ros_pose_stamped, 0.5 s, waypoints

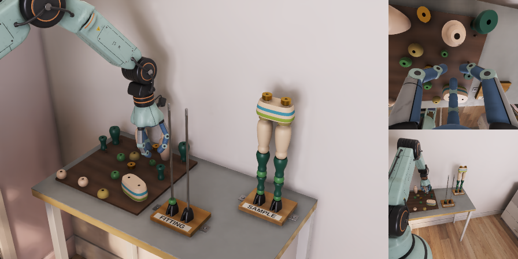R 573 -117 821, 2 -11 -99, -27 -96 10, 28, tips 0 -22 146, 19 11 147, -19 11 147. Camera -302 -1070 1620, 65 58 -50, 66 -75 -1
pose: {position: {x: 0.5726, y: -0.1168, z: 0.8210}, orientation: {x: 0.990, y: -0.134, z: 0.019, w: 0.051}}
gripper: {position: 0.0276}
thumb: {thumb_x: 0.0000, thumb_y: -0.0218, thumb_z: 0.1464}
index: {index_x: 0.0187, index_y: 0.0113, index_z: 0.1466}
middle: {middle_x: -0.0186, middle_y: 0.0111, middle_z: 0.1470}

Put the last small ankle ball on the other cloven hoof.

pose: {position: {x: 0.5891, y: -0.0967, z: 0.7784}, orientation: {x: 0.976, y: -0.216, z: 0.002, w: -0.001}}
gripper: {position: 0.0272}
thumb: {thumb_x: 0.0000, thumb_y: -0.0219, thumb_z: 0.1464}
index: {index_x: 0.0180, index_y: 0.0112, index_z: 0.1466}
middle: {middle_x: -0.0187, middle_y: 0.0111, middle_z: 0.1470}
